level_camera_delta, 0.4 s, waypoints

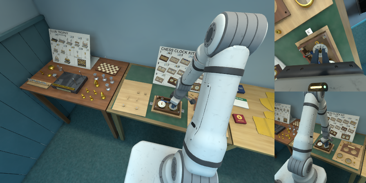R 253 707 426, 0 100 1, -63 0 -77, 11. Base. Camera 764, 0 79 61, 100 0 0

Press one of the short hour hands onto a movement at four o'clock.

R500497500500500500489
